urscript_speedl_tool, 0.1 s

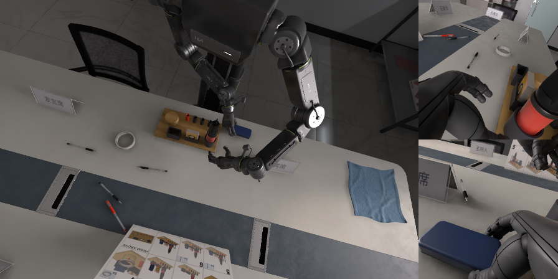R 263 911 458, 49 86 -12, -24 0 -97, 47, tips 12 9 104, 20 69 105, 5 69 105, -8 34 50, -18 33 44. L 151 819 296, -21 62 76, 91 -15 37, 58, tips 13 -4 105, 20 -75 105, 5 -75 105, -8 -33 55, -18 -33 50. Base. Camera 935, 12 91 39, 99 -14 0

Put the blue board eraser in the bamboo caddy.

speedl(in_tool([0.047, 0.015, -0.128, -0.12, -0.19, -0.37]), a=5) # right
rq_move(152) # right
set_thumb([0.000, 0.000, 0.000]) # right
set_index([0.000, 0.000, 0.000]) # right
set_middle([0.000, 0.000, 0.000]) # right
set_ring([0.001, 0.009, -0.016]) # right
set_little([-0.002, 0.010, -0.005]) # right
speedl(in_tool([0.000, 0.000, 0.000, 0.00, 0.00, 0.00]), a=5) # left
rq_move(71) # left
set_thumb([0.000, 0.000, 0.000]) # left
set_index([0.000, 0.000, 0.000]) # left
set_middle([0.000, 0.000, 0.000]) # left
set_ring([0.000, 0.000, 0.000]) # left
set_little([0.000, 0.000, 0.000]) # left
set_base([0.000, 0.000, 0.00])
